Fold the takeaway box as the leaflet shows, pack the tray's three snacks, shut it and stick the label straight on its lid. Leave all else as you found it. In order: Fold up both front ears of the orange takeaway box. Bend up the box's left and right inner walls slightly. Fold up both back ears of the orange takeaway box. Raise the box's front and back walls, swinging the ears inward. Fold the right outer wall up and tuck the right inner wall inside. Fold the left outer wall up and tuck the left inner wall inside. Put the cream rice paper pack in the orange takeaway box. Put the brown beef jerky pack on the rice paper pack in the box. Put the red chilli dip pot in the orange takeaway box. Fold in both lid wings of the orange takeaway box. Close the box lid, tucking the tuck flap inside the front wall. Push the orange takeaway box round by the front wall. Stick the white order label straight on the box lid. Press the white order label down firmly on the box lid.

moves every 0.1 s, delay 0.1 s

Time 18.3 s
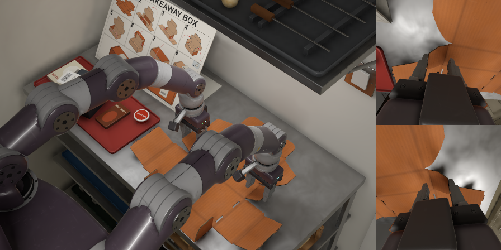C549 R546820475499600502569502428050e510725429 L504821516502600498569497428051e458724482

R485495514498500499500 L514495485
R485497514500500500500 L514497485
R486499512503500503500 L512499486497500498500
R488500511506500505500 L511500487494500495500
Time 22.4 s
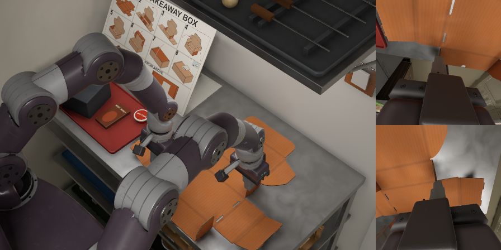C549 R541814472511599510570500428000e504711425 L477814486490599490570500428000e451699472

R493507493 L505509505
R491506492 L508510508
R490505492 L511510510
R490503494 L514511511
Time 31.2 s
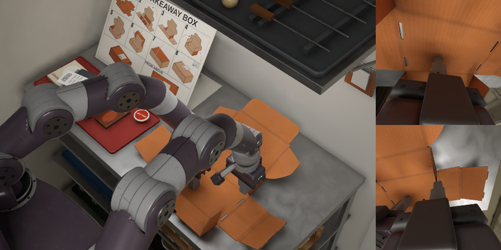C549 R539812471508599508570500428000e504710425 L503829481505599488569488429000e462717470

R522484520498500502500
R520491519498500503500
R514497513
R508499507499500500500
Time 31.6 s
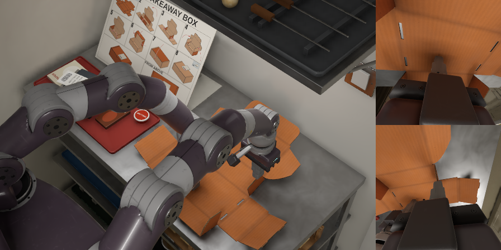C549 R547807479504600506570501428000e508717428 L503829481505599488569488429000e462717470

R504499504
R502500502500500500500
hold
hold
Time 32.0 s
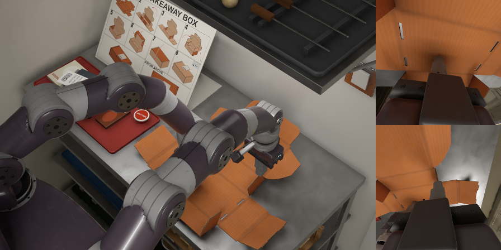C549 R548807479505600505570500428000e508719428 L503829481505599488569488429000e462717470

R500500501
hold
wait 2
R503504502498500502500
R503509502497500503500
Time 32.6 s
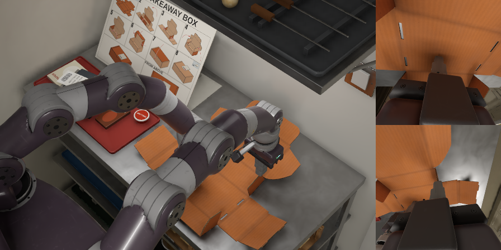C549 R548807480504600505570500428000e509721429 L503829481505599488569488429000e462718470

R500510500498500502500
R498508499
R498506499
R498506498
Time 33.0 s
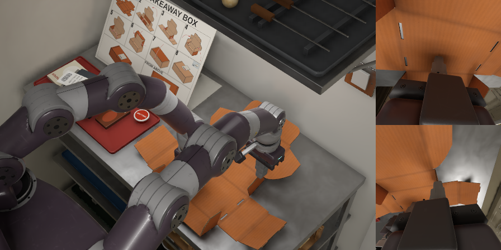C549 R548811480502600502570500428000e510723430 L503829481505599488569488429000e462717470

R494505494500500500500
R490504490500500500500
R487504488500500499500
R488505488501500499500
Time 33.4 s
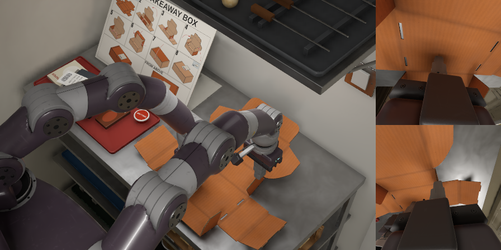C549 R546810478504600504570500428000e508717429 L503829481505599488569488429000e462718470

R492506491
R496507495
hold
hold
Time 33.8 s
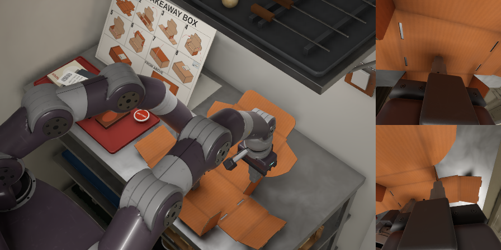C549 R544809476505600506570501428000e507714427 L503829481505599488569488429000e462718470

R496508496499500500500 L499498499
R494508494500500499500 L497485500500500501500
R490508491 L488470501502500501500
R488508489500500500500 L479462501504500501500
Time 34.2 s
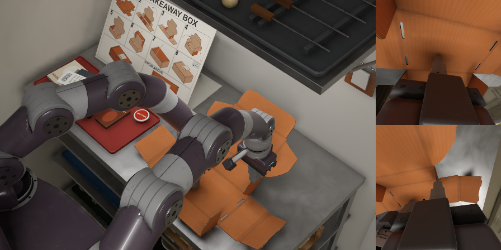C549 R544809475506600506569500428000e506711427 L502825481504599489569489429000e460711469

R489508490500500499500 L474469500504500500500
R491508492500500499500 L473480500504500500500
R493508494 L472486500504500500500
R494508494 L473488500504499500500
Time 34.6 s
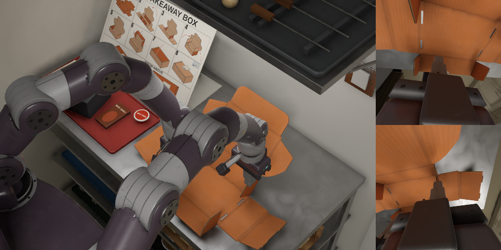C549 R540810472508599507569500428000e504708426 L491813481505600495569493428000e452697466

R493509494 L472490500505499500500
R493509493 L471493500505500500500
R494509493 L471495500505500500500
R494509494 L474496500504500500500
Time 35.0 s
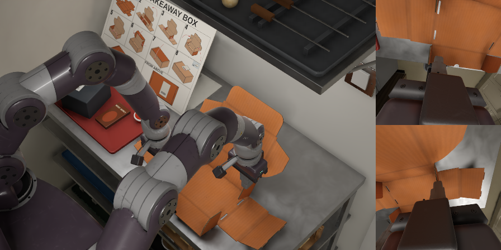C549 R538810471508599507569500428000e503707425 L479809482506600503570497428000e446690465

R494508494 L486501501
R495507494 L497507502501500501500
R497506495 L502509503
L503508502
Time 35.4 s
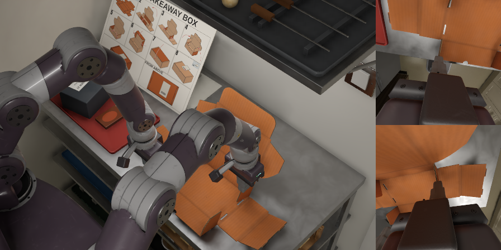C549 R536811469508599507569500428000e503706425 L474811482506600506570500428000e445691465

L502506501
L503505502
R497506496 L508504508499500501500
R496507496 L513500513497500503500
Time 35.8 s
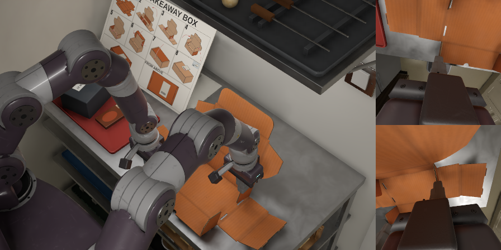C549 R536812468508599508569500428000e503706424 L475813483505600506570500428000e447693467

R495507495 L516498514495500505500
R494508494 L517499513493500507500
R494508494 L516500512493500507500
R495509494 L516502512494500506500
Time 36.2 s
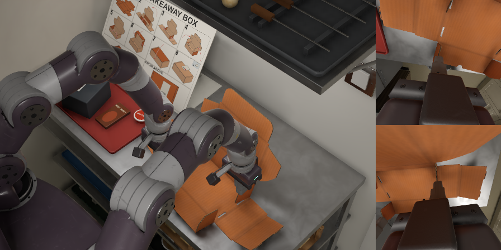C549 R534812467508599508569500428000e502705424 L482812489497600497570500428000e451699471

R495509494 L516503513
R495509494 L515505514
R497509495 L514508514500500500500
R498509496 L512509512
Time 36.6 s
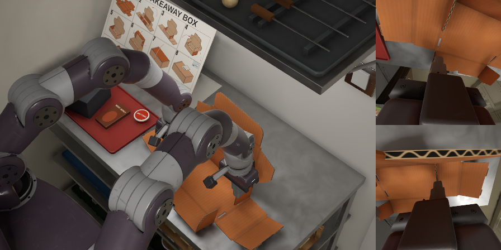C549 R532813466508599508569500428000e501705424 L489814495492599492570500428000e455707475

R499508497 L510508509
L507506505
L504504502
R501505498500500501500 L503502499
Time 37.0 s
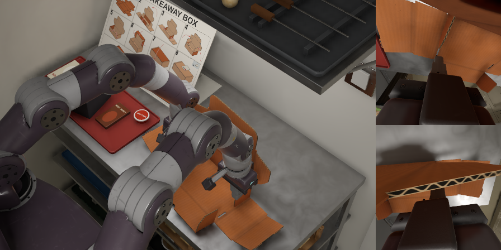C549 R532814465508599507569500428000e501705424 L492817499492599492570500428000e456712477

R503498496502500500500 L502501498
R507491493504500499500 L502500498
R516492486507500495500 L501499497
R525497478509500491500 L500499497
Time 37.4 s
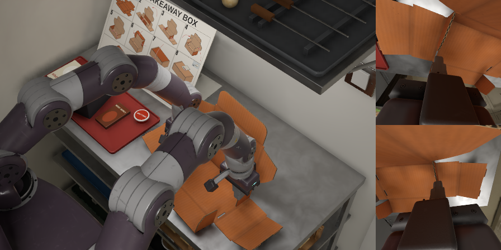C549 R535812464509599512570502428000e502701420 L494818498492599492570500428000e457712476

R529501475510500488500
R531502475510500487500
R532501476509501487500
R532501475508502486500e516502486 Le501503501
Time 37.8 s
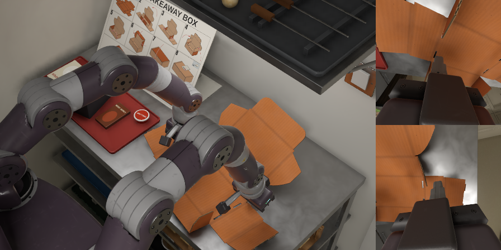C549 R548812453526593526570501428000e507700411 L494818498492599492570500428000e457712476

R533501473507502486500 L499499499
R532502474507503487500
R521507482509502495500
R509512491511499505500
